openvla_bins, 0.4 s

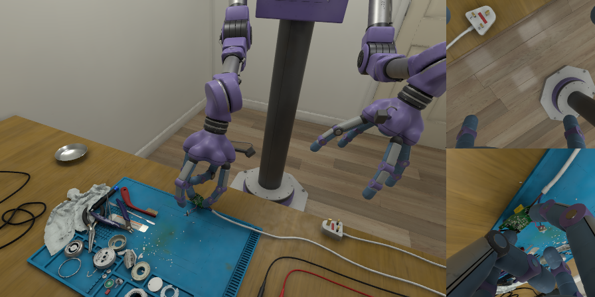R -67 124 693, -25 93 26, -54 9 -84, 5, tips 0 35 121, 29 0 183, 0 60 179, -20 0 181. L 331 39 654, -40 76 51, -91 -41 -10, 195, tips 0 110 179, 110 0 179, 0 -110 179, -110 0 179. Camera 1297, 2 -81 -59

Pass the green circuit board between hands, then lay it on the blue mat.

139 123 135 130 166 153 7 128 128 128 128 128 128 128 128 128 128 128 128 135 130 132 130 91 142 255 128 128 128 128 128 128 128 128 128 128 128 128
